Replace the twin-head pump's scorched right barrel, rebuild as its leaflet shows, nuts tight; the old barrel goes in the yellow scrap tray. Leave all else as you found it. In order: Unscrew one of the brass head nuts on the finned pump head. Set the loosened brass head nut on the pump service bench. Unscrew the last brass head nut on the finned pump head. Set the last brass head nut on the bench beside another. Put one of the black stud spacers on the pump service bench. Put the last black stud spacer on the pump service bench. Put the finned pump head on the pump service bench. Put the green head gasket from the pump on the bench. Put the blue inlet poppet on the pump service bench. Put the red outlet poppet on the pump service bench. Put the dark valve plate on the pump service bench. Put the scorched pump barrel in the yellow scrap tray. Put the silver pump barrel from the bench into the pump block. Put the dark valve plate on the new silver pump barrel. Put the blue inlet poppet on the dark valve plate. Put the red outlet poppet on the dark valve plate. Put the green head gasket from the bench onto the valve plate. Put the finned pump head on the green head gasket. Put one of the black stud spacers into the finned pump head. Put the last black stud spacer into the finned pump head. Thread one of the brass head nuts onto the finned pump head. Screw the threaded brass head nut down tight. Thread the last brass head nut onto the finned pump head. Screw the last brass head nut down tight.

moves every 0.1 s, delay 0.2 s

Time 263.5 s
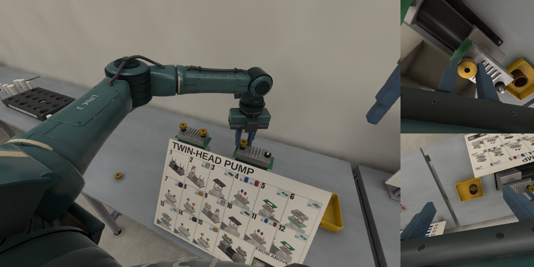C541 R578537289500600499412501548110e617495226 L541600353500600500600500491029e469540335 E529540

L500502500500557500500
L500502499500554500500
L500502499500535500500
L500502499500514501500
hold
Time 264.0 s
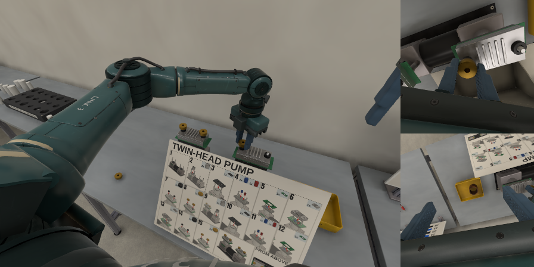C541 R578538289500600499412501548110e617495226 L541601353501600500549500413029e469540335 E529540

hold
L500502499500478500510e501498500
L500502499500455500509
L501500500500444500500
L500500500500444500500e502499500
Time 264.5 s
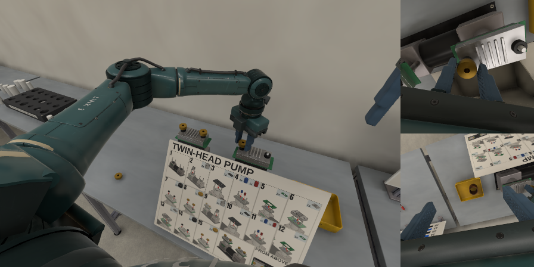C541 R578538289500600499412501548110e617496226 L541602352500600500562500421038e469541335 E529540

L500500500500443500500
L500500500501443500500
L500500501501444500500e501498500
L500499500500443500500
Re499499500 L500499500500443500500e500496500
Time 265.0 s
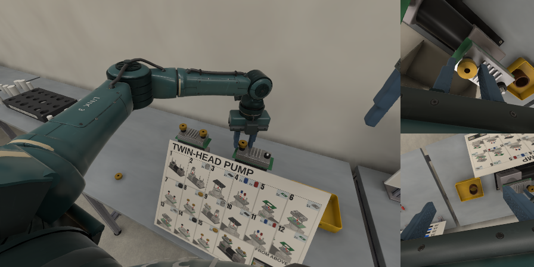C541 R578538289500600499412501548110e617496226 L541602353500600500599500511038e469541335 E529540

L499501500500443500500
L500500500500444500500
Re499500500 L500500500500443500500e500498500
L500500500500443500500
L500499500500444500500
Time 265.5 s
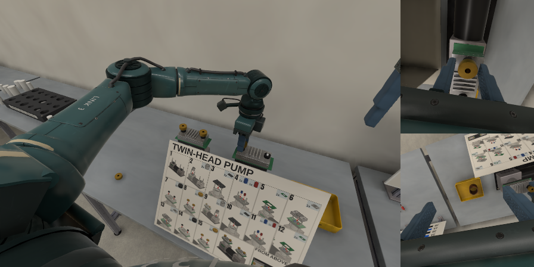C541 R578538289500600499412501548110e617495226 L541602352500600500542500591038e469540335 E529540

L500500500500443500500e502497500
L500500500500443500500
L500500500500443500500
L500500500500443500500e501498500
L500500500500443500500
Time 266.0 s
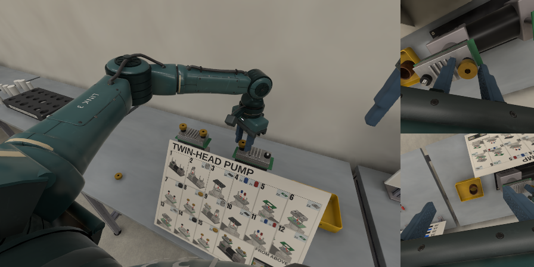C541 R578538289500600499412501548110e616495226 L541602353500600500445500583038e469538335 E529540

L500499500501444500500
L500500500500443500500e501498500
L500500500500444500500
L500500500500443500500
L500500500500444500500e502497500
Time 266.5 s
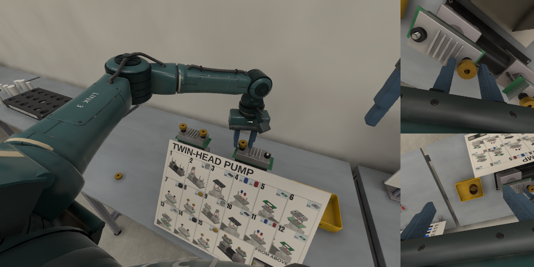C541 R578538289500600499412501548110e617495226 L541602353500600500400500496038e469538335 E529540

L499500500500443500500
L500499500501443500500
L500500500501444500500e502498500
L500500500500447500500
L500500500500466500500
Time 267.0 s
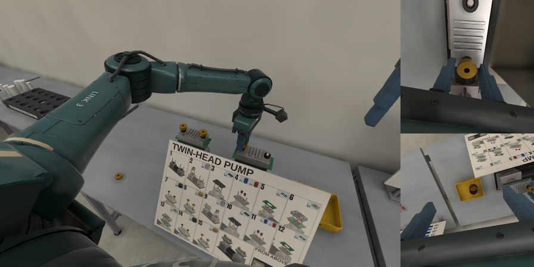C541 R578538289500600499412501548110e617495226 L541602353500600500451500413038e470537335 E529540

L500500500500487500500
L500500500500498500500
hold
L500500500500504500463
L500500500500523500500e501498500
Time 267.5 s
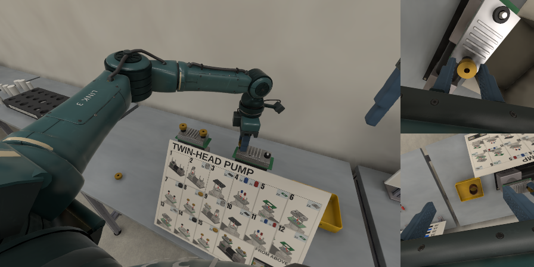C541 R578538289500600499412501548110e616495226 L541601353500600500489500401038e470536335 E529540

L500500500500543500500
L500500499500555500500
L500500499499556500500e499502500
L500500499499557500500
L500500499500557500500
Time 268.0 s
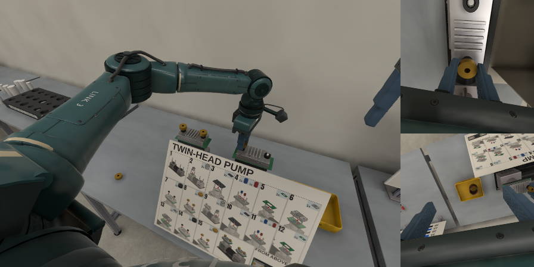C541 R578538289500600499412501548110e617495225 L541602353500600500434500425029e470537334 E529540

L500500499499557500500e500502500
L500500499499557500500
L500500499500557500500
L500500499500557500500e499501500
L500500499499557501500
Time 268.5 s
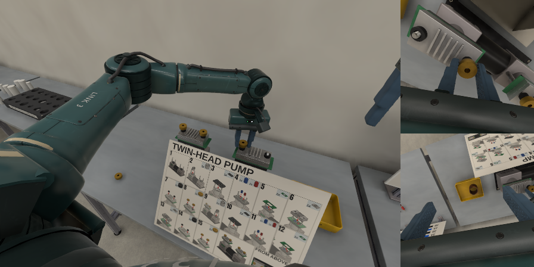C541 R578538289500600499412501548110e616495225 L541602353500600500401500517029e469538335 E529540

L500500499500557501500
L500500499500557500500e499501500
L500500499500557500500
L499500499500557500500
L499500499499556500500e499500500
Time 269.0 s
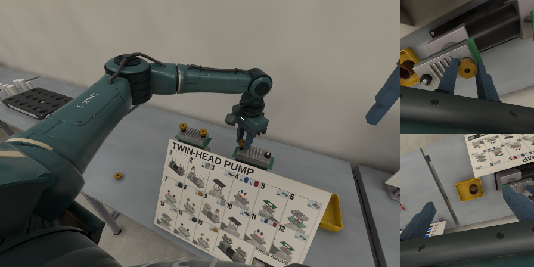C541 R578537289500600499412501548110e616495225 L541601353500600500463500593029e469538335 E529540

L499500499500556501500
L500500499500556501500
L500500499499557501500
L500500500499557500500e500501500
L499500500499557500500
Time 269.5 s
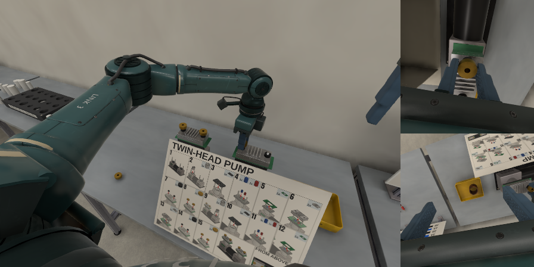C541 R578537289500600499412501548110e616495225 L541601353500600500568500574029e469539335 E529540

L500500500499556501500
L500500500500557501500e502502500
L500500500500557500500
L500500500500557500500e501498499
L500500500500557500500
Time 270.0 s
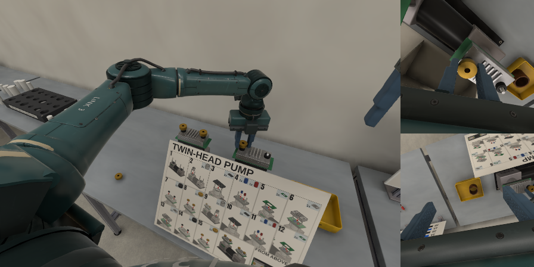C541 R578538289500600499412501548110e617495225 L541602353500600500600500490029e469541335 E529540

L500500500500556500500
L500500500500553500500
L500500500500534500500
L500500500500514500500
hold
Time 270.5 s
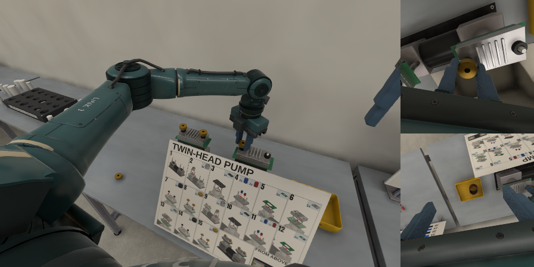C541 R578538289500600499412501548110e617495225 L541602353500600500548500412029e469541335 E529540

hold
Re500500499 L500500500500477500510e502496500
L500500499500454500508
L501500500500443500500
L500500500500443500500e502499500
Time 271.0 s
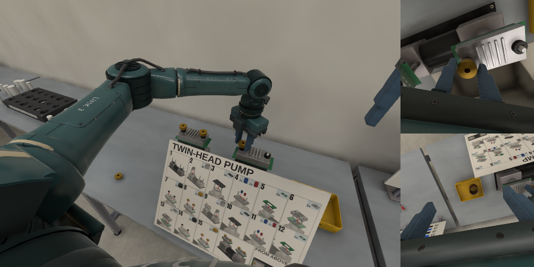C541 R578538289500600499412501548110e617495225 L541602353500600500562500421038e469541335 E529540

L500500500500444500500
L500500500500444500500
Re500501500 L500500500500443500500e501498500
L500500500500443500500
L500500500500444500500
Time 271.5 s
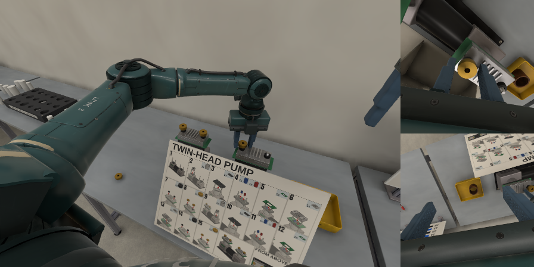C541 R578538289500600499412501548110e616495225 L541602353500600500599500511037e469541335 E529540

L500500500500444500500e502497500
L500500500500444501500
L500499500500444500500
L500500500500443500500
L500500500500443500500e501498500
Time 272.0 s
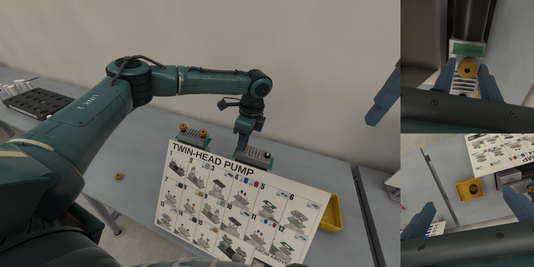C541 R578538289500600499412501548110e616495225 L541602353500600500542500591037e469539335 E529540

L500500500500443500500
L500500500501443500500
L500501500500444500500e501498500
L500500500500443500500
L500500500500443500500
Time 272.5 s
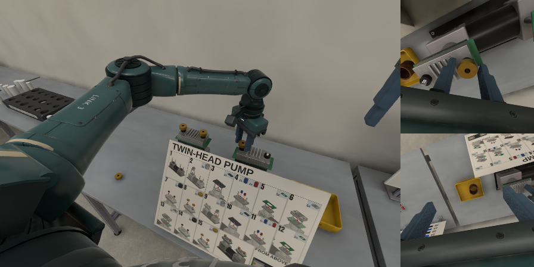C541 R578538289500600499412501548110e616495226 L541602353500600500445500584037e469539335 E529540

L500500500500443500500e501498500
L500500500500443500500
L500499500501443500500e501496500
L500500500501444500500
L500500500500444500500e499496499
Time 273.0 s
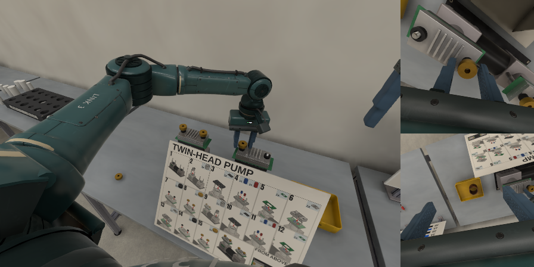C541 R578539289500600499412501548110e617495225 L541603353500600500400500496037e470539335 E529540

L500501500500443500500
L500499500500443500500
L500498500500444500500e500496500
L499500500500447500500
L500501500501466500500
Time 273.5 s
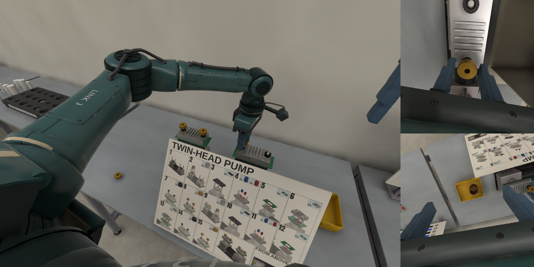C541 R578537289500600499412501548110e616495225 L541601353500600500451500413037e470536334 E529540

hold
L500500500500498500500
hold
L500500500500504500463
L500500500500523500500
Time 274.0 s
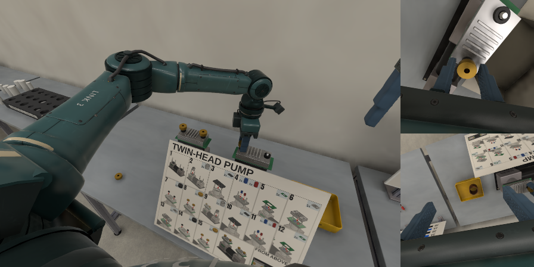C541 R578538289500600499412501548110e617495226 L541602353500600500490500401037e470536335 E529540

L500500500500544500500e500500500
L500500499500555500500
L500500499499557500500
L500500499499557500500e499501500
L500500499499557500500
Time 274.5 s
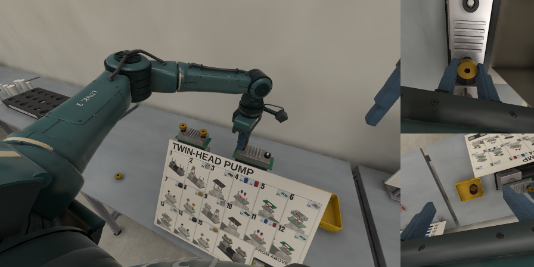C541 R578538289500600499412501548110e616495225 L541602353500600501434500425029e470536334 E529540

L500500499499557500500
L500500499499557500500
L500500499499557501500e502502500
L500500499500557501500
L500500499500556500500
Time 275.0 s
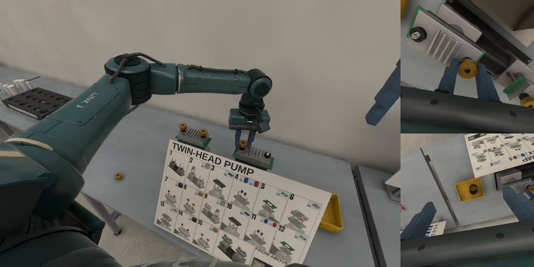C541 R578538289500600499412501548110e616495225 L541602353500600500402500517029e469538335 E529540

L500500499499556501500e500500499
L500500499500557501500
L500500499500557500500
L500500499500557500500e499499500
L500500499500556500500
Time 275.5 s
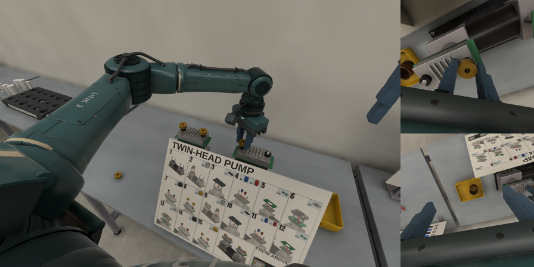C541 R578537289500600499412501548110e616495225 L541601353500600500463500593029e469538335 E529540

L500500499500556501500
L500500499500557501500
L500500499499557500500e499502500
L500500499499557500500
L500500499499557500500e501500500
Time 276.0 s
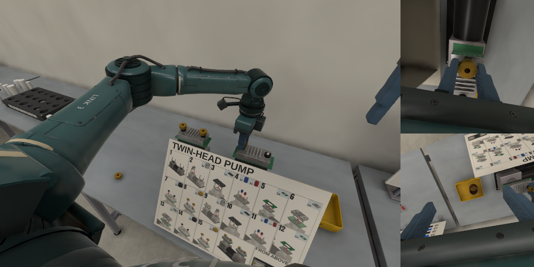C541 R578537289500600499412501548110e616495225 L541601353500600500560500580029e469539335 E529540

L500500500499557501500
L500500500500557501500
L500500500500557500500e501500500
L500500500500557500500
L500500500500556500500
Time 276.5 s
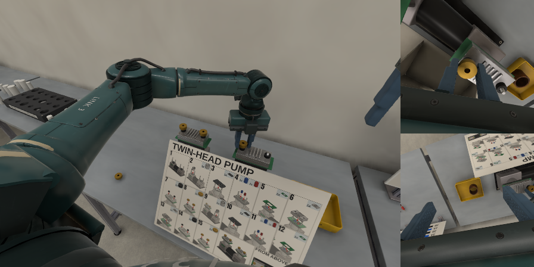C541 R578538289500600499412501548110e617495225 L541602353500600500600500490029e469541335 E529540

L500500500500557501500e502501500
L500500499500553501500
L500500499500533500500
L500500499500514500500
hold
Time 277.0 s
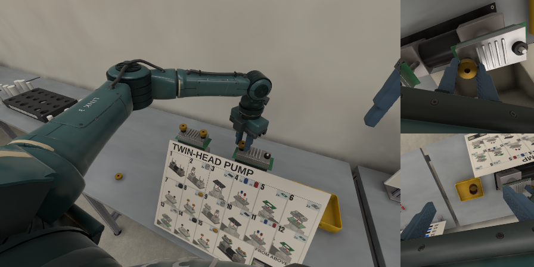C541 R578538289500600499412501548110e617495225 L541603353500600500549500413029e469542335 E529540

hold
Re499500500 L500500499500477500510e502497500
L500500499500454500508
L500500499500443500500
L500500501500443500500e502499500
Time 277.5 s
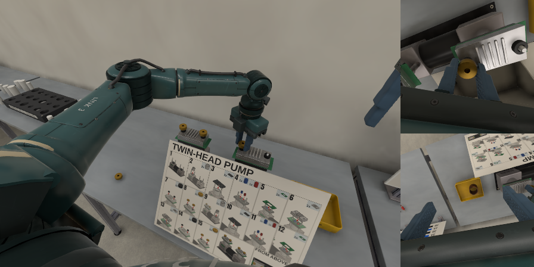C541 R578538289500600499412501548110e617495225 L541602353500600500561500421033e469541335 E529540

L500500501500443500500
L500500500500443500500
Re499500500 L500501500500442500500e501498500
L500500500500444500500
L500499500500444500500
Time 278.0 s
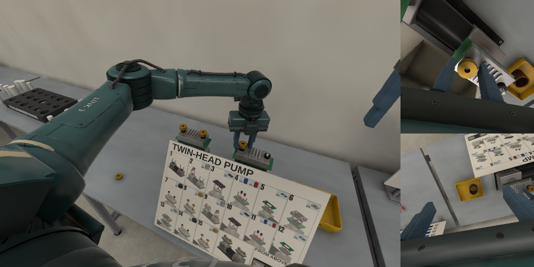C541 R578538289500600499412501548110e616495225 L541603353500600500599500512037e469542335 E529540

L500500500500443501500e500498499
L500500500500443501500
L500499500501443500500
L500499500501443500500e499498500
L500501500500444500500
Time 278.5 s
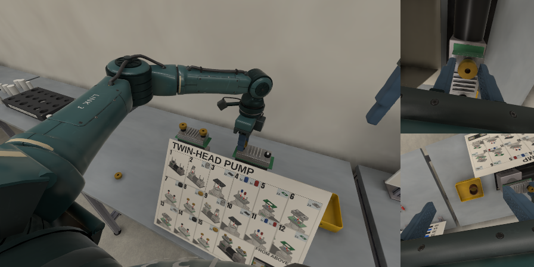C541 R578537289500600499412501548110e616494225 L541601353500600500542500591037e469539335 E529540

L500501500500444500500e502498500
L500501500500443500500
L500499500500443500500
L500500500500443500500e501498500
Re501503501 L500500500500444500500
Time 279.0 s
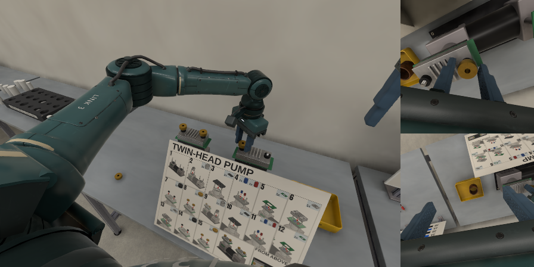C541 R578538289500600499412501548110e616495225 L541602353500600500445500583037e469539335 E529540

L500500500501443500500e501497500
L500501500501444500500
L500499500501443499500e499494500
L500500499500444499500
L500499501500443500500
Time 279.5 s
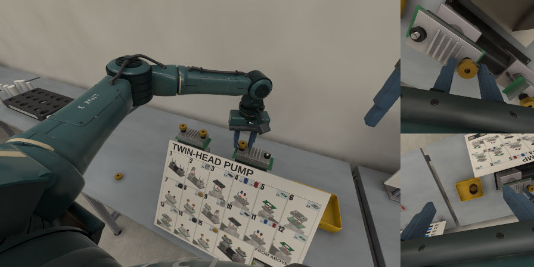C541 R578538289500600499412501548110e617495226 L541603353500600500400500497037e470539335 E529540

L500500500500444500500e502499500
L500501500500443500500
L500500500500443500500e501497500
L500500500500447500500
L500500500501466500500
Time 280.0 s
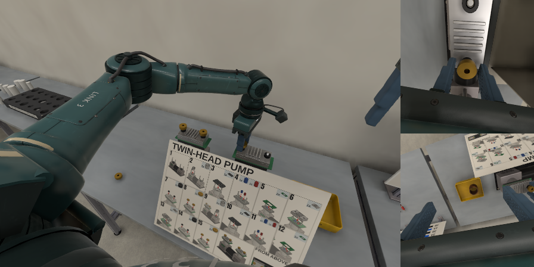C541 R578538289500600499412501548110e617495226 L541602353500600500451500413037e470537335 E529540

L500501500500487500500
L500499500500498500500
hold
hold
L500500500500523500463
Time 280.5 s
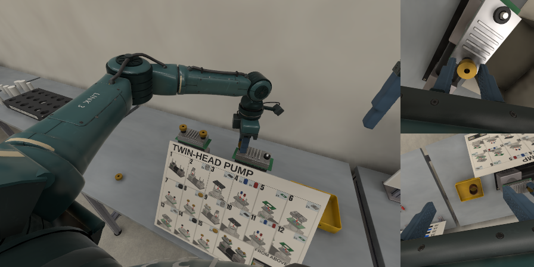C541 R578539289500600499412501548110e617496226 L541603352500600500489500401037e470538335 E529540

L500500500500545500500
L500500500500556500500e499500500
L500500500499557500500
L500500500499557500500
L500500500500557500500
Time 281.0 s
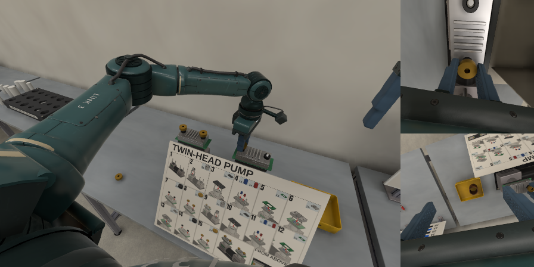C541 R578539289500600499412501548110e617495225 L541603353500600500434500425029e470538335 E529540

L500500499500557500500e500499500
L500500499500556500500
L500500499500556500500
L500500499500557500500
L500500499500557501500e502502500
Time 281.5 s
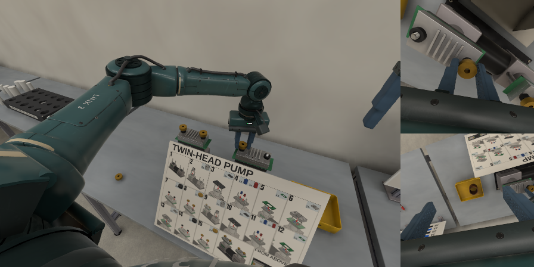C541 R578539289500600499412501548110e617495225 L541603353500600500401500517029e469539335 E529540

L500500499499557501500
L500500499499557500500e502500500
L500500499500557500500
L500500499500556500500
L500500499500557500500e501501500
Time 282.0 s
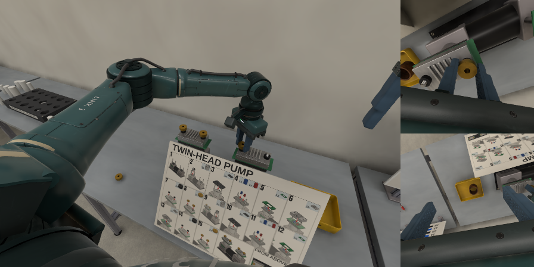C541 R578539289500600499412501548110e617495226 L541603353500600500463500593029e469541335 E529540

L500500499499557500500
L500500499499557500500
L500500499499557500500e501501501
L500500499499556500500
L500500499499556501500
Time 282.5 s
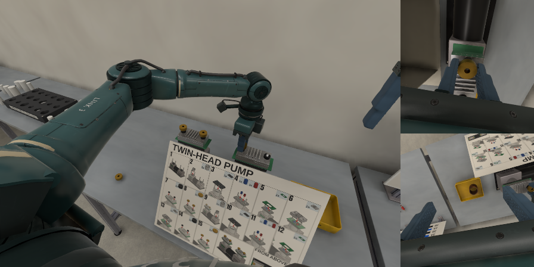C541 R578539289500600499412501548110e617496225 L541603353500600500560500580029e469541335 E529540

L500500499500557501500e501500501
L500500499500557500500
L500500499499557500500
L500499499499557501500e501499500
L500499499500557500500
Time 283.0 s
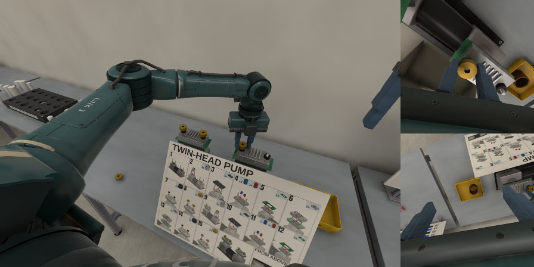C541 R578539289500600499412501548110e617496225 L541603353500600500600500491029e469542335 E529540

L500499499500556500500
L500499499500553500500e501499501
L500499499500534500500
hold
L500499499500502500500
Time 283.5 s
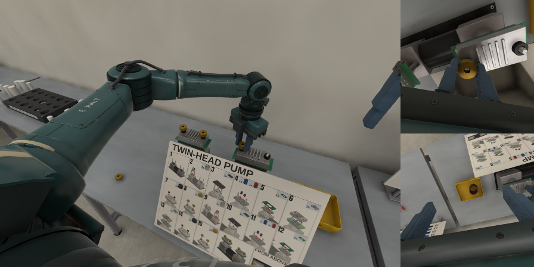C541 R578539289500600499412501548110e617495225 L541603353500600500548500412029e469542335 E529540

hold
L500499499500496500510
L500499499500477500508
L500499500500457500500
L500500501500446500500e501498501
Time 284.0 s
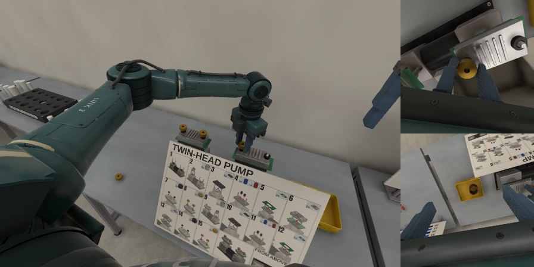C541 R578539289500600499412501548110e617495226 L541603352500600500548500412037e469542335 E529540

L500501501500444500500
L500500500500444500500
L499500500500444501500e501500501
L500500500500444501500
L500500500501444500500e501498501
